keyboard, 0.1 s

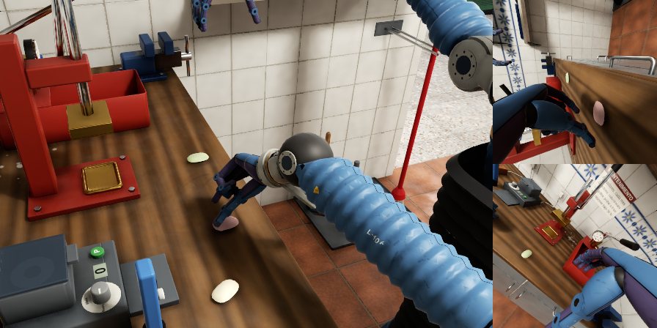R -34 329 1090, 0 100 0, -93 0 -36, 116, tips 15 -27 139, 23 111 142, 6 111 142, -11 111 137. L -46 554 665, -67 74 -8, 13 0 -99, 32, tips 15 -8 144, 15 -74 142, 6 -35 80, -9 -32 70. Camera 602, 1 56 83, 100 -1 0

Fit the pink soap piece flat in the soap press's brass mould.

L> d11 w1 e1 x1
